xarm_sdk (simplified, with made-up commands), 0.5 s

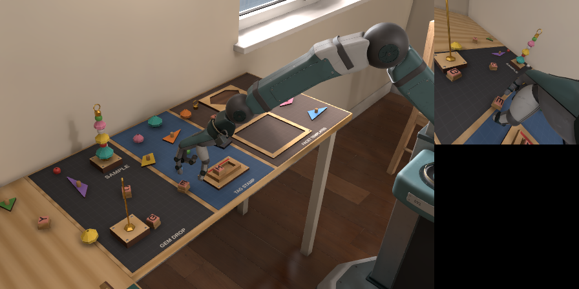R 497 -513 65, 23 9 -97, 33 -94 -1, 31, tips 15 15 124, 15 78 126, 6 44 73. Base. Camera 1087 173 784, -58 -58 -57, -71 70 1
arm.set_servo_cartesian([497.0, -513.3, 64.5, -179.7, -14.5, 19.4])
arm.set_gripper_position(273)
arm.move_thumb(15.1, 15.1, 124.3)
arm.move_index(14.9, 78.3, 125.7)
arm.move_middle(6.2, 43.6, 73.1)
base.move(0.0, 0.0, 0.0)

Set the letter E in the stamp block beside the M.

arm.set_servo_cartesian([506.9, -515.1, 63.6, -180.0, -13.9, 21.1])
arm.set_gripper_position(231)
arm.move_thumb(15.1, 20.1, 124.3)
arm.move_index(14.9, 72.3, 125.7)
arm.move_middle(6.2, 43.5, 73.8)
